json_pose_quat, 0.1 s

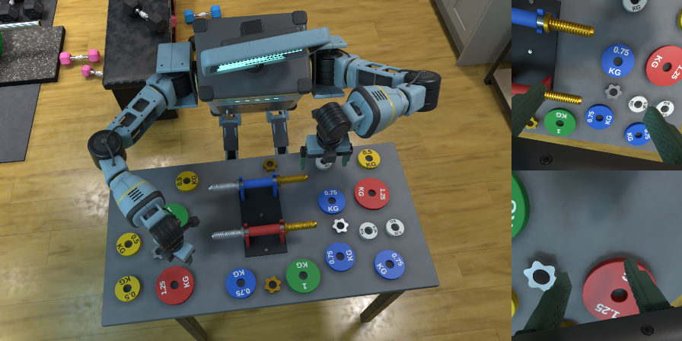R 601 -273 879, -1 0 -100, 59 81 -1, 60. L 432 176 1088, 0 0 -100, 0 100 0, 110. Base. Camera 1035 -40 2151, -49 2 -87, 8 100 -2
{"right": {"position": [0.601, -0.273, 0.879], "rotation": [0.003, -0.310, -0.951, 0.002], "gripper": 0.060}, "left": {"position": [0.432, 0.176, 1.088], "rotation": [0.001, 0.000, -1.000, 0.000], "gripper": 0.110}, "base": [0.000, 0.000, 0.000]}

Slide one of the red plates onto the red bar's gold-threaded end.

{"right": {"position": [0.599, -0.273, 0.880], "rotation": [0.001, -0.310, -0.951, 0.002]}, "left": {"position": [0.430, 0.177, 1.088], "rotation": [0.000, 0.000, -1.000, 0.000]}, "base": [0.033, -0.011, 0.023]}
